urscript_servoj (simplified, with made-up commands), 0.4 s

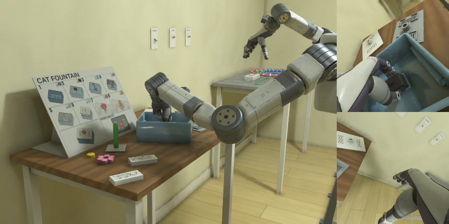R joints 100 41 -71 113 -109 98 -114, 530 -137 299, 0 0 -100, 100 0 0, 96, tips 15 -12 123, 21 106 124, 4 106 125, -13 107 122, -28 104 102. L joints 35 47 -11 78 76 -84 -48, 583 400 38, 0 0 -100, -63 77 0, 36, tips 15 -20 125, 23 -71 125, 6 -71 126, -10 -43 56, -22 -42 51. Torso joints 605. Base. Camera -389 1300 434, 71 -67 -24, -68 -73 0
right: servoj([1.7392, 0.7221, -1.2359, 1.9642, -1.8957, 1.7083, -1.9817])
right: rq_move(0)
right: set_thumb([0.015, -0.012, 0.123])
right: set_index([0.021, 0.106, 0.124])
right: set_middle([0.004, 0.106, 0.125])
right: set_ring([-0.013, 0.107, 0.122])
right: set_little([-0.028, 0.104, 0.102])
left: servoj([0.6077, 0.8179, -0.1978, 1.3650, 1.3279, -1.4700, -0.8443])
left: rq_move(160)
left: set_thumb([0.015, -0.020, 0.125])
left: set_index([0.023, -0.071, 0.125])
left: set_middle([0.006, -0.071, 0.126])
left: set_ring([-0.010, -0.043, 0.056])
left: set_little([-0.022, -0.042, 0.051])
set_torso([0.605])
set_base([0.000, 0.000, 0.0000])

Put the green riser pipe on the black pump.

left: servoj([0.7034, 0.8486, -0.1960, 1.3989, 1.3492, -1.5636, -0.7678])
left: rq_move(112)
left: set_thumb([0.015, -0.012, 0.125])
left: set_index([0.023, -0.081, 0.125])
left: set_middle([0.006, -0.082, 0.126])
left: set_ring([-0.010, -0.041, 0.064])
left: set_little([-0.021, -0.039, 0.056])
